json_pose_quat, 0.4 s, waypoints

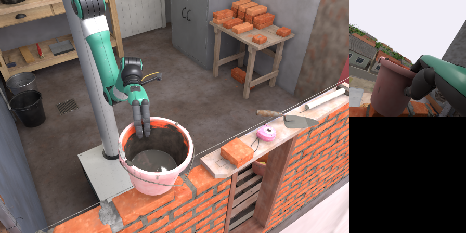R 680 -74 246, 58 -24 -78, 71 -33 62, 9, tips 16 38 154, 30 66 153, 6 69 155. Camera 1339 -341 910, -65 38 -65, 53 85 -3
{"arm": {"position": [0.680, -0.074, 0.246], "rotation": [0.273, 0.792, 0.512, 0.187], "gripper": 0.009, "thumb": [0.016, 0.038, 0.154], "index": [0.030, 0.066, 0.153], "middle": [0.006, 0.069, 0.155]}}

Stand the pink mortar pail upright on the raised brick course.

{"arm": {"position": [0.680, -0.074, 0.253], "rotation": [0.289, 0.787, 0.507, 0.202], "gripper": 0.000, "thumb": [0.028, 0.071, 0.143], "index": [0.029, 0.058, 0.150], "middle": [0.006, 0.062, 0.151]}}
